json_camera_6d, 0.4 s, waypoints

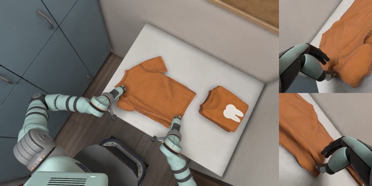R 168 148 1104, 8 10 99, 40 -92 6, 26, tips 13 20 104, 18 58 106, 3 59 105. L -93 7 1125, 8 10 99, -61 79 -4, 29, tips 13 -18 105, 18 -60 105, 4 -60 105. Base. Camera 1146, 0 -23 -97
{"right": {"position": [0.168, 0.148, 1.104], "rotation": [-0.914, -0.391, 0.109, 0.399, -0.915, 0.057], "gripper": 0.026, "thumb": [0.013, 0.020, 0.104], "index": [0.018, 0.058, 0.106], "middle": [0.003, 0.059, 0.105]}, "left": {"position": [-0.093, 0.007, 1.125], "rotation": [0.785, 0.606, -0.124, -0.614, 0.788, -0.035], "gripper": 0.029, "thumb": [0.013, -0.018, 0.105], "index": [0.018, -0.060, 0.105], "middle": [0.004, -0.060, 0.105]}, "base": [0.000, 0.000, 0.000]}

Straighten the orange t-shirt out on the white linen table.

{"right": {"position": [0.168, 0.142, 1.080], "rotation": [-0.913, -0.391, 0.114, 0.398, -0.916, 0.048], "gripper": 0.027, "thumb": [0.013, 0.020, 0.105], "index": [0.018, 0.058, 0.105], "middle": [0.003, 0.060, 0.105]}, "left": {"position": [-0.086, -0.007, 1.100], "rotation": [0.785, 0.607, -0.128, -0.618, 0.782, -0.081], "gripper": 0.029, "thumb": [0.013, -0.018, 0.105], "index": [0.018, -0.060, 0.106], "middle": [0.004, -0.060, 0.105]}, "base": [0.000, 0.000, 0.000]}
